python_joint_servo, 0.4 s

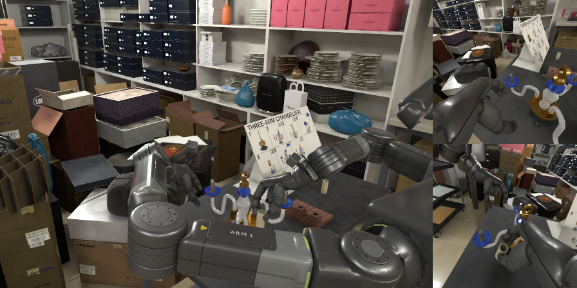R joints 100 10 -82 117 54 -81 111, 399 147 173, -6 44 -89, 99 12 -1, 15, tips 15 32 124, 24 62 125, 6 63 125, -10 43 56, -22 42 51. L joints 110 58 -100 80 129 -56 -4, 572 257 173, -22 -45 -87, -90 44 0, 65, tips 15 -7 125, 24 -87 126, 7 -86 126, -10 -40 66, -22 -39 60. Torso joints 198. Base. Camera -192 635 666, 81 -47 -36, -50 -87 1
right.servo_j([1.743, 0.172, -1.428, 2.040, 0.940, -1.415, 1.931])
right.gripper.move(0.015)
right.move_thumb(0.015, 0.032, 0.124)
right.move_index(0.024, 0.062, 0.125)
right.move_middle(0.006, 0.063, 0.125)
right.move_ring(-0.010, 0.043, 0.056)
right.move_little(-0.022, 0.042, 0.051)
left.servo_j([1.925, 1.017, -1.751, 1.401, 2.243, -0.985, -0.070])
left.gripper.move(0.065)
left.move_thumb(0.015, -0.007, 0.125)
left.move_index(0.024, -0.087, 0.126)
left.move_middle(0.007, -0.086, 0.126)
left.move_ring(-0.010, -0.040, 0.066)
left.move_little(-0.022, -0.039, 0.060)
torso.move(0.198)
base.move(0.000, 0.000, 0.000)

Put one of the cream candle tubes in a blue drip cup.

right.servo_j([1.898, -0.056, -1.399, 1.750, 1.045, -1.460, 1.976])
right.gripper.move(0.000)
right.move_thumb(0.015, 0.043, 0.121)
right.move_index(0.023, 0.057, 0.124)
right.move_middle(0.006, 0.058, 0.123)
right.move_little(-0.021, 0.041, 0.052)
left.servo_j([1.928, 1.018, -1.751, 1.403, 2.242, -0.984, -0.067])
left.move_little(-0.021, -0.039, 0.060)
